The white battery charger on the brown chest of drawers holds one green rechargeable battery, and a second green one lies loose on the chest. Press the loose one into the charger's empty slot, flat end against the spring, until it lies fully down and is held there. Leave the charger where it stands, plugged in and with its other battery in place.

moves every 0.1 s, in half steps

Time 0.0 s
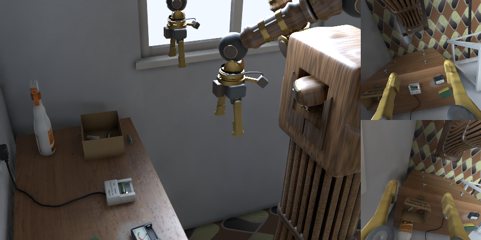C530 R494636593500600500533500406100e565542596 L531636480500600500533500406100e600544463

R504500500 L504500500
R504502502 L504502502
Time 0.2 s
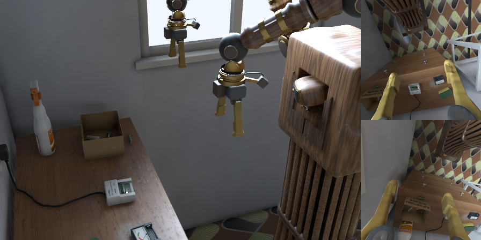C530 R494636593500600500533500406100e565543596 L531636480500600500533500406100e600544463

R504510502e465532488 L504512502e468536494
R504526502e465546488 L504526502e470550494
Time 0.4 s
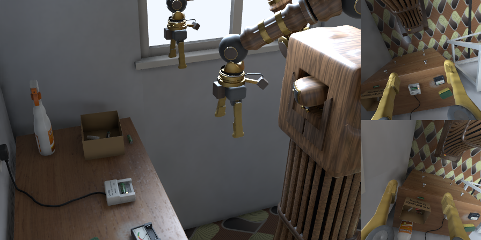C530 R494637593500600500533500406100e565543596 L531637480500600500533500406100e600545463

R504542502e465562488 L504542502e468566494
R504556502e461570489 L502554502e465574492
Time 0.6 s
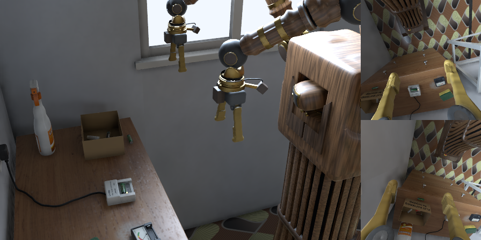C530 R494640593500600500533500406100e565546596 L531640480500600500533500406100e600548463

R504562502e459574489 L502562502e463578492
R502558502e461572489 L504558502e465576492
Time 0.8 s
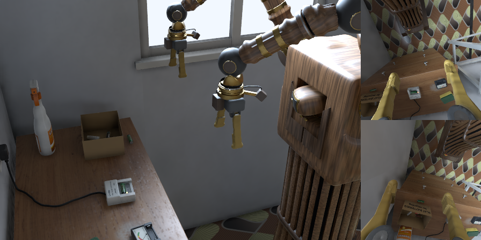C530 R494647593500600500533500406100e565551596 L530646480500600500533500406100e599553463

R502552502e463570486 L504554502e468574494
R504546502e467568488 L504548500e470572494
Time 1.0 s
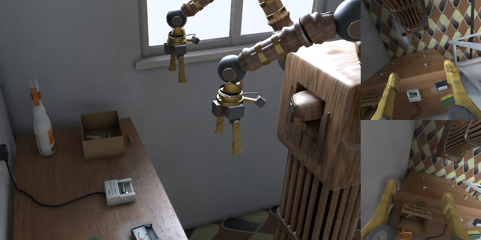C530 R494651593500600500533500406100e564556596 L531651480500600500533500406100e599557463

R504546502e467568488 L504548500e470572494
R504548502e467568488 L502548500e469572492
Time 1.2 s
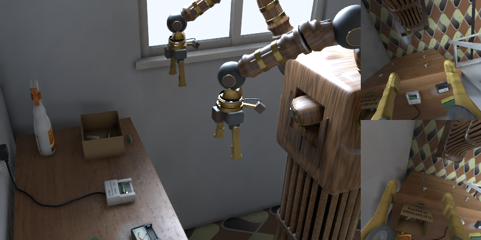C530 R494655593500600500533500406100e564560596 L531655480500600500533500406100e599561463

R502550502e465568488 L504548502e469572492
R504548502e467568488 L504548502e469572492
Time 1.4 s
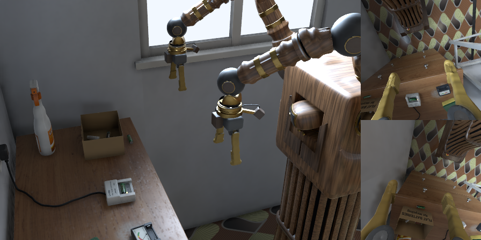C530 R494658593500600500533500406100e564564596 L530658480500600500533500406100e599566463

R504548502e467568488 L504548502e472572494
R504548502e467570488 L504548502e472574494
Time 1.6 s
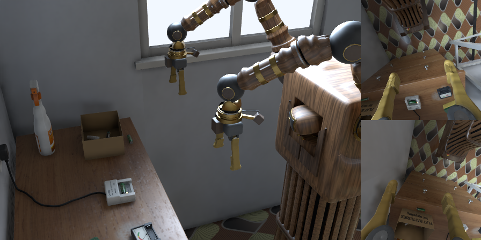C530 R494664593500600500533500406100e564568596 L531664480500600500533500406100e599570463

R504550502e467570488 L502550502e472574494
R502546502e469568488 L502546502e474572494
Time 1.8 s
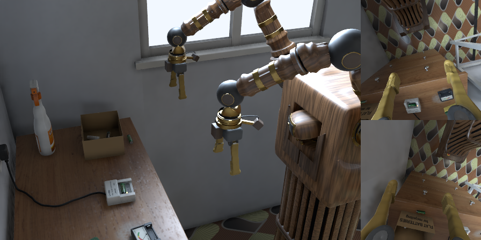C530 R494668593500600500533500406100e564573596 L531668480500600500533500406100e599575463

R502534500e473564488 L502534500e475568492
R504518500 L504518500
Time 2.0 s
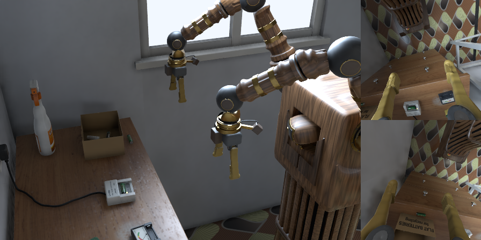C530 R494671593500600500533500406100e564577596 L530671480500600500533500406100e599579463

hold
L504500502
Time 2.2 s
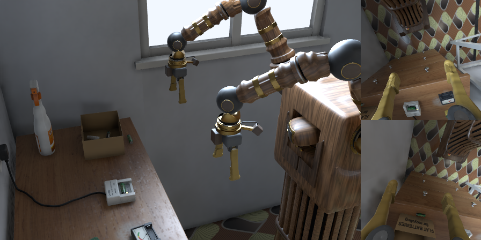C530 R494672593500600500533500406100e565579596 L531671480500600500533500406100e599581463

hold
R502500502
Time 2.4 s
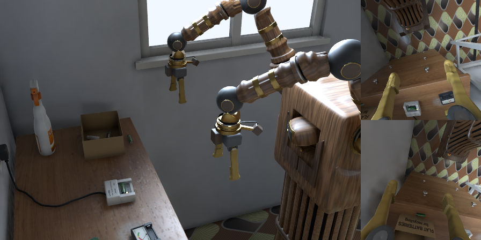C530 R494672593500600500533500406100e565579596 L530672480500600500533500406100e599580463

hold
hold
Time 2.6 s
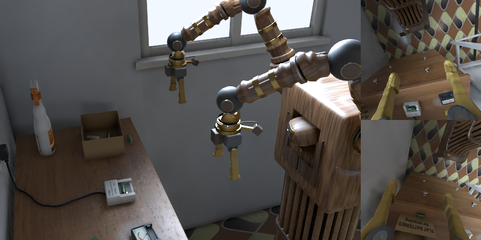C530 R494672593500600500533500406100e565579596 L531672480500600500533500406100e599580463

R485504489494524500494 L509498489
R464508474488552501477 L517494477
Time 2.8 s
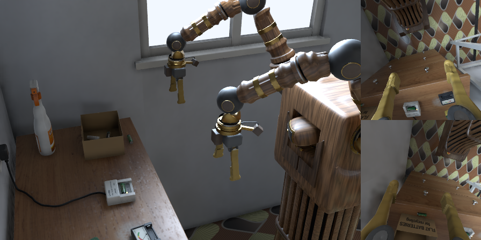C530 R493672592500600498526498404090e564579596 L531672479500600500533500406100e599580463

R439514460480578501500 L527490456
R424520449476592498481 L536486437
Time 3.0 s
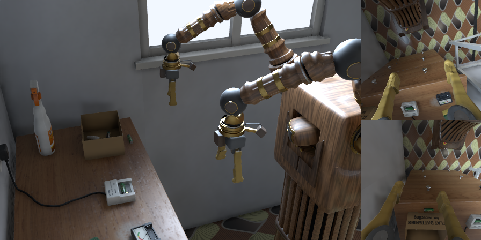C530 R487673588499600493503493400074e560581594 L533671475500600500533500406100e601579461

R412524444474602496500 L547484423
R404530438471606490478 L551482416
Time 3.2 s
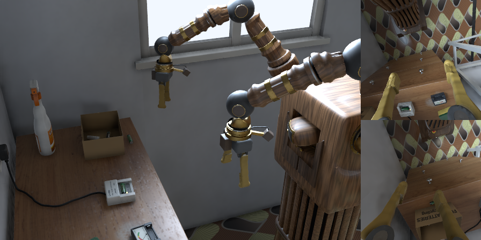C530 R482675585498599488481487403062e554585591 L536670470500600500533500406100e605578457

R400534438469608486500 L550484414
R400538440467606484490 L547484421
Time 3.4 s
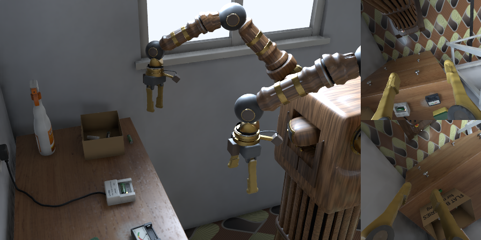C530 R471679578497598478445480419043e547590588 L541668461500600500533501406100e610576453

R406542446469600482500 L540486437
R415544452471590480500 L531490454
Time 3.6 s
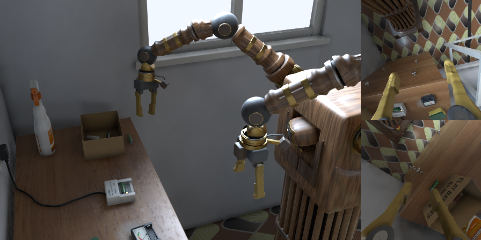C530 R462682573495596471423478440042e541597586 L544667456500600500533501406100e614575449

R429544463477568483500 L518494473
R442540474483546489500 L509496487
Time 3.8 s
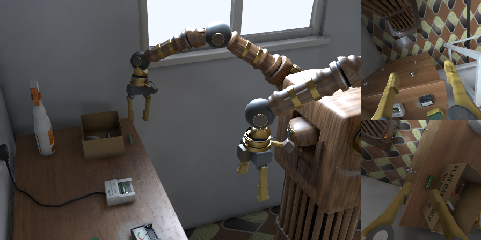C530 R456686570494594466412479458042e535605584 L545667453500600500533500406100e616575447

R465528484492526495500
hold
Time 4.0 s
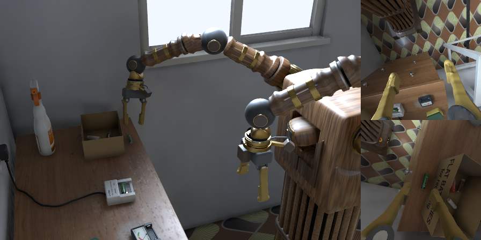C530 R452689569493593464409480465042e532610584 L545667453500600500533500406100e616575447

L504498502
hold
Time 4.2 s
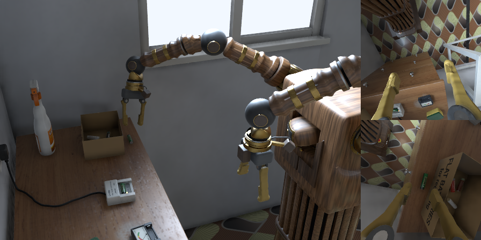C530 R452689569493593464408480466042e531611584 L545667453500600500533500406100e616575447

R506498502
hold
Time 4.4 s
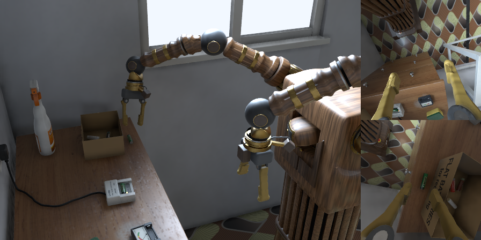C530 R452689569493593464408480466042e531611584 L545667453500600500533500406100e616575447

hold
hold
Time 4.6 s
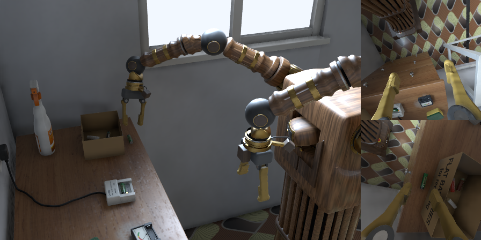C530 R452689569493593464408480466042e531611584 L545667453500600500533500406100e616575447

R508496501 L506496502
hold
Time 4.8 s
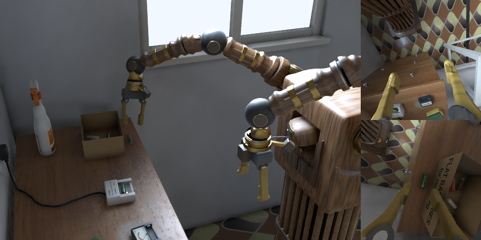C530 R452689569493593464408480466042e531611584 L545667453500600500533500406100e616575447

hold
R508498501 L504498502
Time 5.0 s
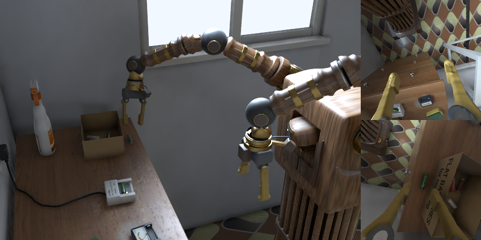C530 R452688569493593464408480466042e532611584 L546666453500600500533500406100e616575447

hold
hold
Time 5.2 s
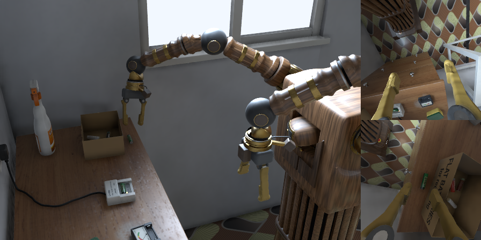C530 R452689569493593464408480466042e532611584 L546666453500600500533500406100e616575447

hold
R502510496498502500487
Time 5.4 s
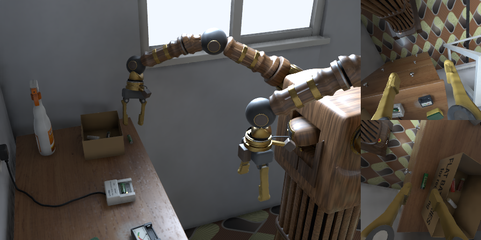C530 R452689569493593464408479466042e532611584 L546666453500600500533500406100e616575447

R499524490498502500480
R495538484
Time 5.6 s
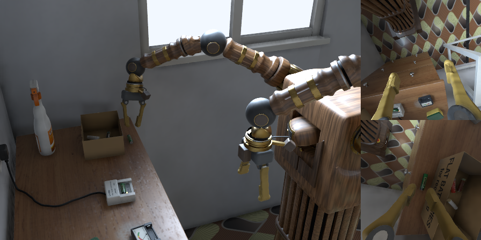C530 R452690568492593464408479466024e531612584 L546666453500600500533500406100e616575447

R495546482
R495546480
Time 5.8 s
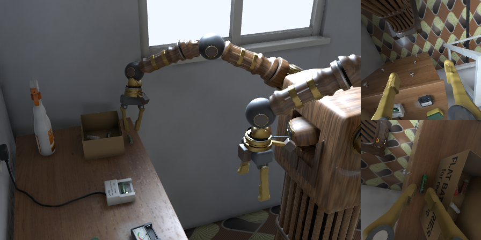C530 R451694567493593464408480466022e530615583 L546667453500600500533500406100e616575447

R495542482
R499532486
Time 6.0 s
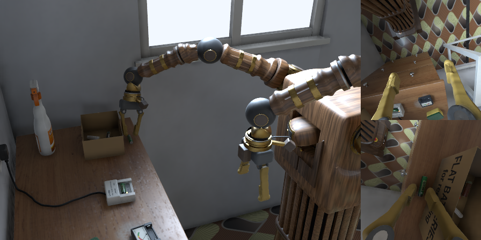C530 R450698565493593464408480467022e528618582 L546667453500600500533500406100e616575447

R503520492
R506508496
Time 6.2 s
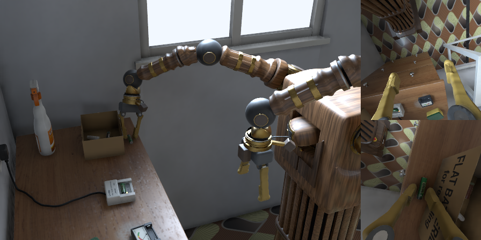C530 R449700564493593464408480467022e527620581 L546667453500600500533500406100e616575447

hold
hold
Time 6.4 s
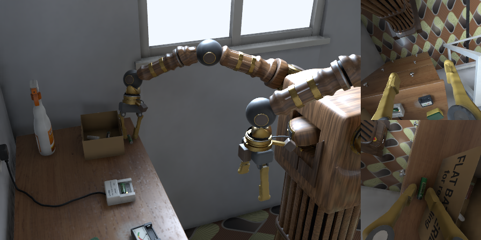C530 R449700564492593464408479467022e527620581 L546666453500600500533500406100e616575447

R508502499500500502478
hold
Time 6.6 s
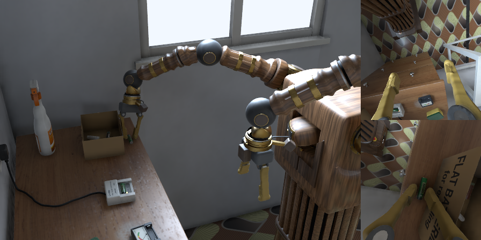C530 R449701564492593464408479466020e527620581 L546666453500600500533500406100e616575447

hold
hold
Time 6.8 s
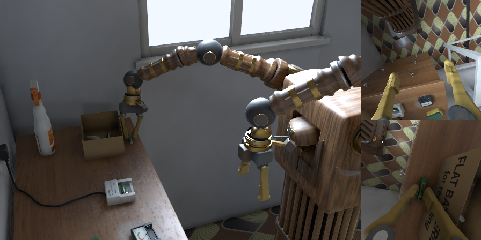C530 R449701563492593464408479466012e528620581 L546667453500600500533500406100e616575447

R506496504
R508486503
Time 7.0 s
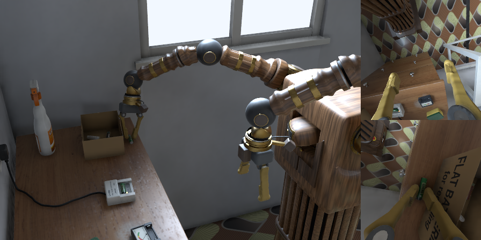C530 R449701564492593464408479466012e528620581 L546667453500600500533500406100e616575447

R510474503
R512452503
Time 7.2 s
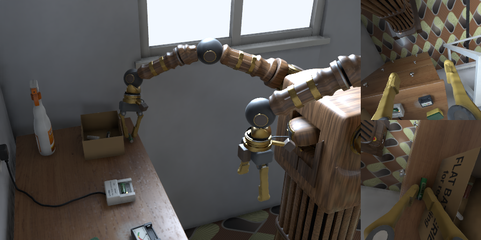C530 R449699564492593464408479466012e528619581 L546667453500600500533500406100e616575447

R512440501
R512450501
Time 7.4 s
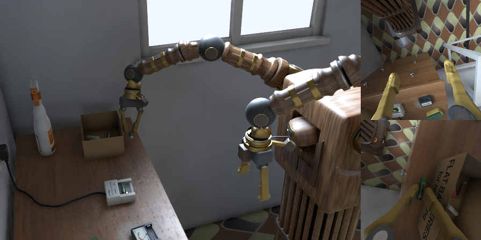C530 R450694564492593464408479466012e529616582 L546666453500600500533500406100e616575447

hold
hold
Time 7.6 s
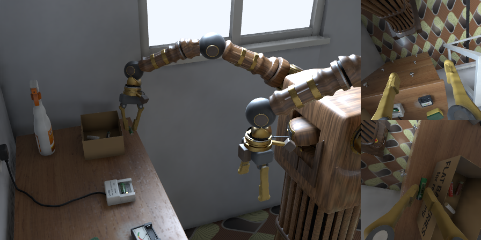C530 R450692564492593464408479466012e530614581 L546667453500600500533500406100e616575447

hold
hold
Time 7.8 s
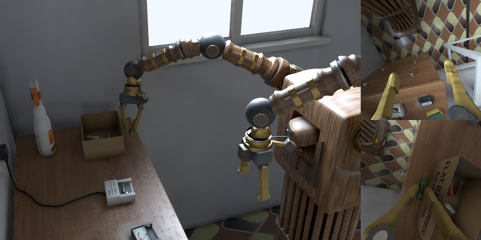C530 R450692564492593464408479466012e530614582 L546667453500600500533500406100e616575447

hold
Re481546511
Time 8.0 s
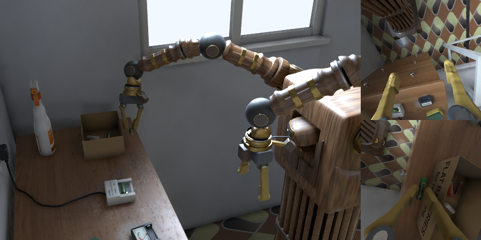C530 R450692564492593464408479466012e530614582 L546667453500600500533500406100e616575447

Re482546527
Re479550540
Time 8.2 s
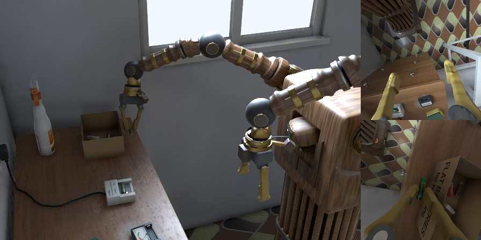C530 R450692564492593464408479466012e530614584 L546667453500600500533500406100e616575447

Re480552535
R506496504e480554529
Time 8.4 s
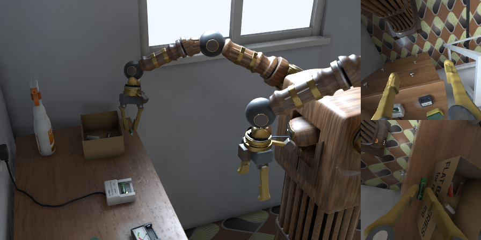C530 R450692564492593464408479466012e530615589 L546667453500600500533500406100e616575447

Re480556523
Re479558521
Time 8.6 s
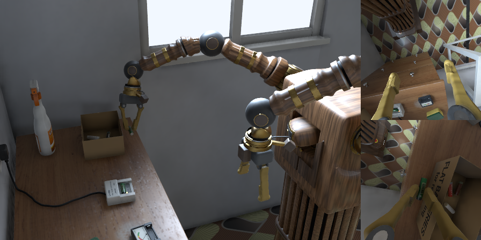C530 R450691564492593464408479466012e530616593 L546667453500600500533500406100e617575447

Re477560518
R513496491502502502500e482544507
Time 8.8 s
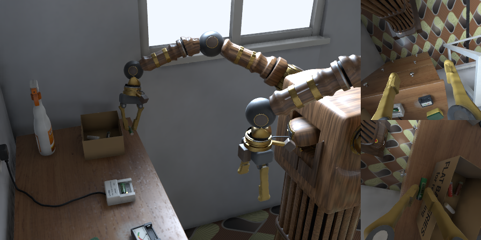C530 R450692564492593464408479467012e530618597 L546666453500600500533500406100e617575447

R520490467506502506500e489516485
R530484434509502509500
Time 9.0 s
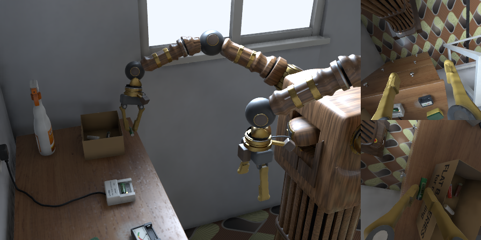C530 R451691562491593465408478467012e531617599 L546666453500600500533500406100e616575447

R534478406511502513500
R535478385513502515500
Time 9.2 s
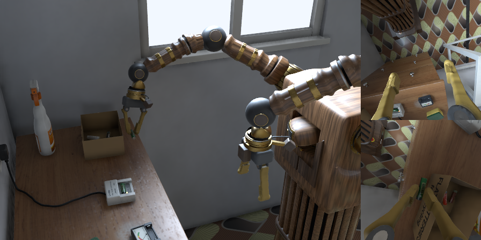C530 R454689552486594468409475467012e532613597 L546666453500600500533500406100e616575447

R530476372515502517500
R525476358515502519500
